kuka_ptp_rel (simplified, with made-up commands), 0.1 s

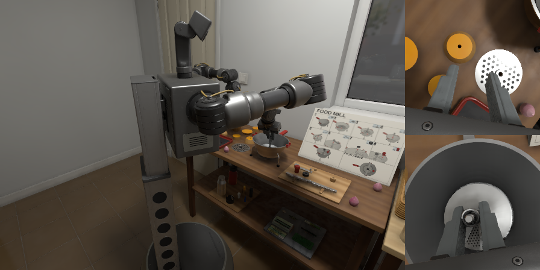R joints 99 4 -109 104 -58 -24 -26, 541 43 134, 43 28 -86, 54 -84 0, 17. L joints 99 56 -98 124 -67 -6 -63, 498 281 174, 29 -25 -93, -64 -77 0, 34. Torso joints 710. Base. Camera -154 -835 623, 28 87 -41, 95 -32 -2

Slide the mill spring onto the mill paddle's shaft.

R: PTP_REL {A1 -1.05, A2 -0.16, A3 -0.45, A4 -0.60, A5 0.62, A6 -0.80, A7 -0.73}
R: GRIP(8.0)
L: PTP_REL {A1 -0.01, A2 0.06, A3 0.00, A4 0.05, A5 0.02, A6 -0.01, A7 -0.02}
